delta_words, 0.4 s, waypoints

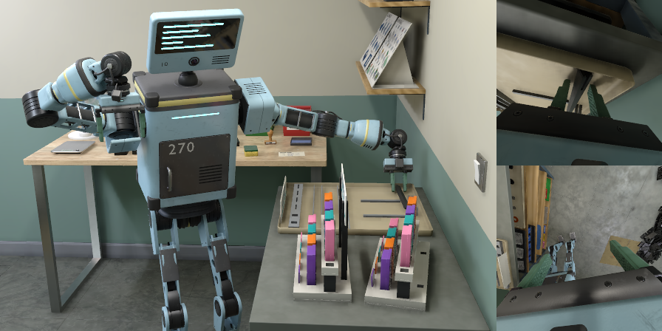R -385 423 1782, -1 100 0, -93 -1 -36, 110. L 581 812 2359, -4 85 -52, 100 0 -8, 34. Base. Camera 833, -1 28 96, 100 3 0

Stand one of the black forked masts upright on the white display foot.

R right 0 L right 0 tipaway 0 close 34 B500500500
